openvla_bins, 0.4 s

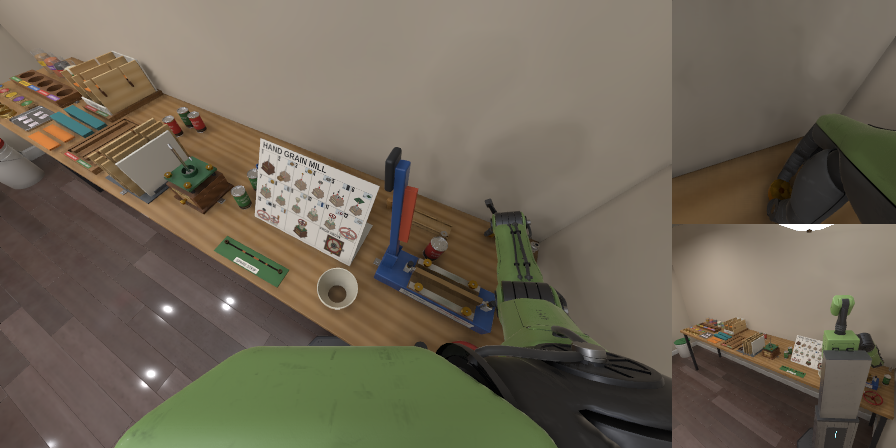R 575 34 826, -4 33 94, 99 -14 9, 9, tips 15 30 124, 16 63 125, 7 44 70, -10 40 62. Base. Head 0 58. Camera 734, 0 -53 -85

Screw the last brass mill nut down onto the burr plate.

128 126 124 128 129 130 0 128 128 128 128 128 128 128 128 125 128 128 126 128 128 128 128 128
